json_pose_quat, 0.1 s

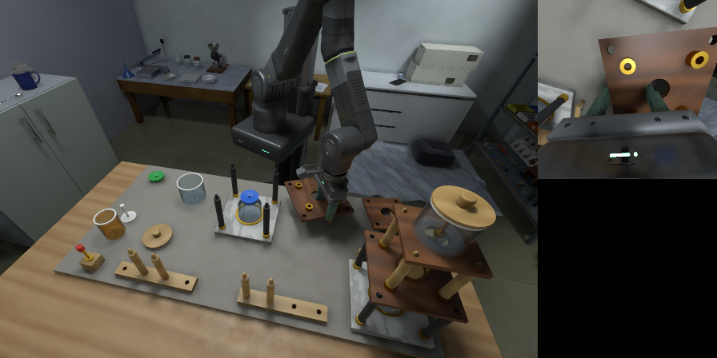R 331 389 95, 1 0 -100, -67 -75 -1, 63. Base. Camera 837 521 655, -62 -41 -67, -57 82 2
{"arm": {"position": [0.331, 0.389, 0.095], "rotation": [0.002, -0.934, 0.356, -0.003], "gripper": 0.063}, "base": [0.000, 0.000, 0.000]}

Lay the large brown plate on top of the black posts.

{"arm": {"position": [0.332, 0.388, 0.149], "rotation": [-0.001, -0.956, 0.294, 0.000], "gripper": 0.053}}
